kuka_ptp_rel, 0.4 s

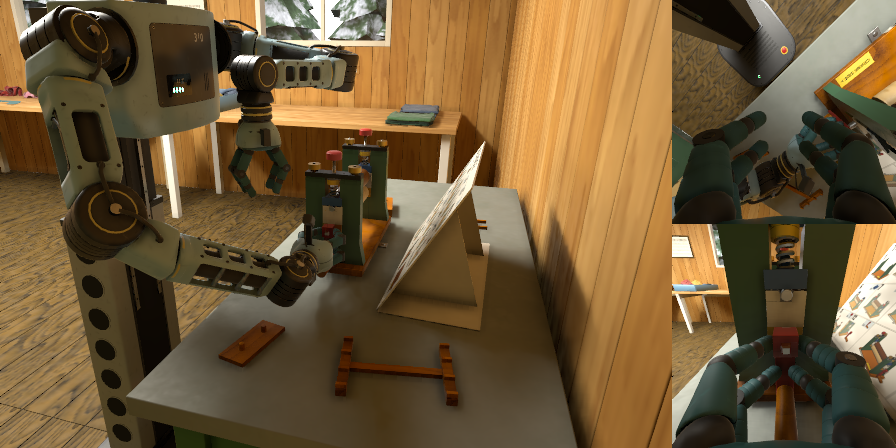R joints 25 29 -66 75 -30 48 146, 386 52 86, 1 100 -5, 100 -1 2, 17, tips 19 -15 131, 19 18 131, -19 13 129, -19 -11 129. L joints 80 19 -92 129 -101 92 157, 259 3 209, 0 0 -100, 69 73 0, 36, tips 19 26 131, 19 -26 131, -19 -26 131, -19 25 131. Torso joints 764. Base. Camera 666 -841 481, -26 90 -36, 96 28 1

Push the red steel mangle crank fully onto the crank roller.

R: PTP_REL {A1 0.09, A2 0.13, A3 -0.01, A4 0.16, A5 0.03, A6 -0.03, A7 0.15}
R: GRIP(30.3)
R: SET_thumb({thumb_x -0.1, thumb_y -22.5, thumb_z 4.9})
R: SET_index({index_x 0.0, index_y 29.4, index_z 8.6})
R: SET_middle({middle_x 0.0, middle_y 28.9, middle_z 11.7})
R: SET_ring({ring_x 0.0, ring_y -28.2, ring_z 11.0})
L: PTP_REL {A1 -0.01, A2 0.02, A3 0.01, A4 -0.09, A5 0.02, A6 -0.02, A7 -0.10}
